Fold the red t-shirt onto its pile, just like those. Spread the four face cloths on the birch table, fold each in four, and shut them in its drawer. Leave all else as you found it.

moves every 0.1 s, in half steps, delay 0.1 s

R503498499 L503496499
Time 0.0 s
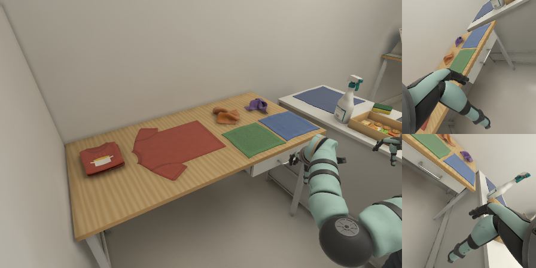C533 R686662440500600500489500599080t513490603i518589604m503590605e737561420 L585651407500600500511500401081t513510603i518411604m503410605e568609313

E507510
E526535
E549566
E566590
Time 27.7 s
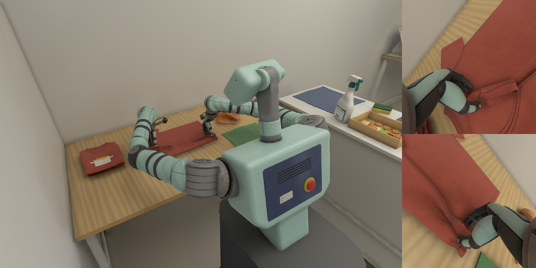C533 R504680518519593467455538581031t512518604i518561605m504561606e581638499 L432679495519593468546463419030t513482604i518439605m503439605e439636416

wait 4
L503496497
hold
hold
R501496498503500503500 L501496498503500503500
R501496498506500505500 L501498498507500504500
R503498500509500505500 L503500500509500505500
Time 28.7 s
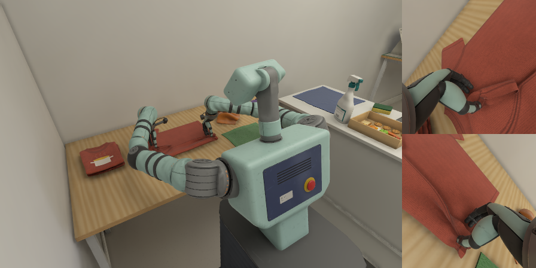C533 R504680518517593468454536581031t512518604i518561605m504561606e581638499 L432679495517594469546465419030t513482604i518439605m503439605e439636416

R503498500510500506500 L503500500510500506500
R502498501512500508500 L502500501512500508500
R500498503513500506500 L500500503515500507500
R500498503515500507500 L499500504515500507500
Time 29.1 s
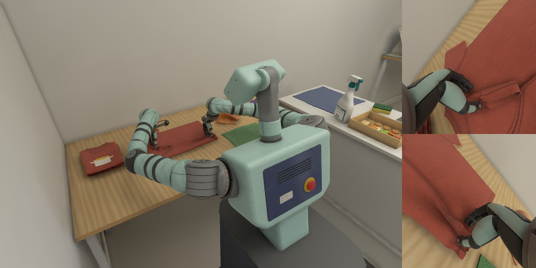C533 R504680519513596477453527584031t512518604i518561605m504561606e584640500 L432680496512597477548474416030t513482604i518439605m503439605e437638412

R499498504515500507500 L499500504515500507500
R497498503513500509500 L500498506515500507500
R497498503516500509500 L499498507516500509500
R498498506518500510500 L498496509518500510500
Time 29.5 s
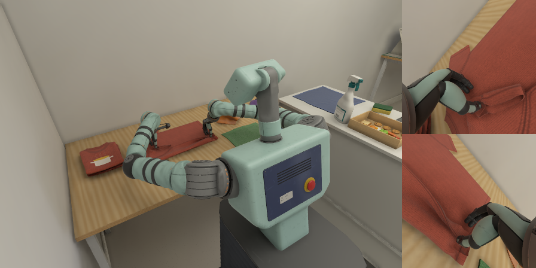C533 R503681520507599487451514586031t512518604i518561605m504561606e586642500 L431681498506599489549487414030t513482604i518439605m503439605e435640409

R498498509518500510500 L498498511518500510500
R495498512516500509500 L498498514516500509500
R493498515513498509500 L496498517513500509500
R489498522510500506500 L489496528510500506500
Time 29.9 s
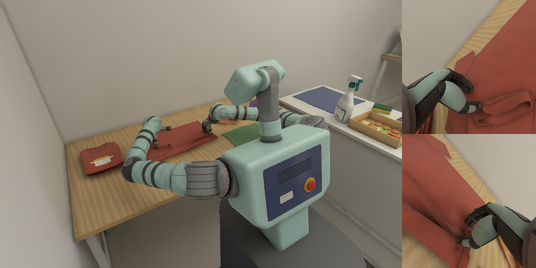C533 R502681523500600500451500587031t512517604i518561605m504561606e588644499 L429681502499600501549501413030t513482604i518439605m503439605e435643406

R485496529509500505500 L487496534507500504500
R484492528 L488494529
R489486522 L490486523502500501500
R493478515502500501500 L493476518
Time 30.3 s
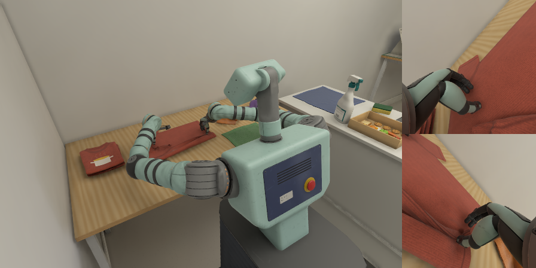C533 R498680530497600505450494587031t512517604i518561605m504561606e586644499 L426680509497600505549506413030t513482604i518439605m503439605e437643411

R495470509 L494468510502500501500
R498466506 L496466505
R500468503 L499468502
R500478500 L503478500
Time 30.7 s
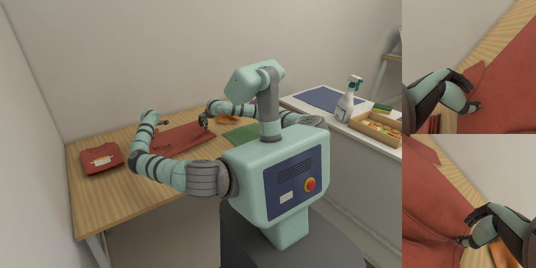C533 R497674532496600506450493587031t512517604i518561605m504561606e584641499 L425674512497600506549507413030t513482604i518439605m503439605e439640414

hold
hold
hold
R503498497498500499500t500496500i500504500m500504500 L508494488500502500500t500495500i500504500m500505500
R504498495 L514492478
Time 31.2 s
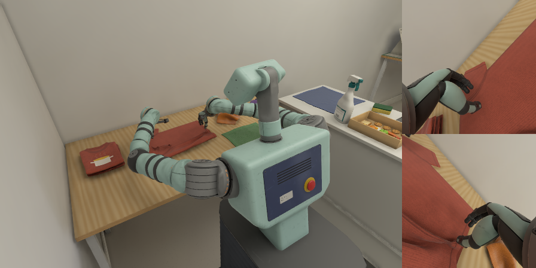C533 R496673532496600506450493587031t512517604i518561605m504561606e584640500 L425673512497600506549507413030t513482604i518439605m503439605e439639414

R505498494497502497500t500497500 L516490472498504499500i500504500m500505500
R507500492 L520490470497506497500t500496500i500504500m500505500
R505500491496500499500 L523492467497506497500t500496500i500504500m500505500
R505502494494500498500 L522494466497508500500i500504500m500505500
